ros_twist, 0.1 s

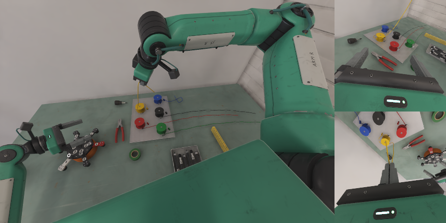R 523 -63 366, 43 19 -88, -76 60 -25, 1. L 511 250 189, 39 -87 -30, -91 -41 1, 110. Base. Head -20 50. Camera 127 -25 642, 60 -22 -77, -34 -94 0

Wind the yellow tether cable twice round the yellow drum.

right_twist: {linear: {x: 0.017, y: -0.307, z: -0.027}, angular: {x: -0.24, y: 0.09, z: -0.17}}
right_gripper: {position: 0.000}
left_twist: {linear: {x: 0.001, y: -0.004, z: 0.001}, angular: {x: 0.00, y: 0.00, z: 0.00}}
left_gripper: {position: 0.110}
cmd_vel: {linear: {x: 0.000, y: 0.000}, angular: {z: 0.00}}
head: {pan: 0.00, tilt: 0.00}
